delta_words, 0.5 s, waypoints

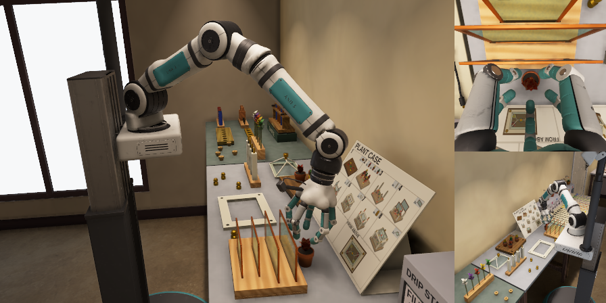R 189 504 819, -24 97 -1, 75 19 63, 58, tips 0 -37 147, 35 -12 147, 22 30 147, -22 30 146, -35 -11 147. Base. Camera 1430, -1 31 95, 100 5 0

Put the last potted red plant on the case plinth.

R right 1 down 56 away 2 tipaway 0 close 1t500500500i500500500m501500500r500499500l500500500
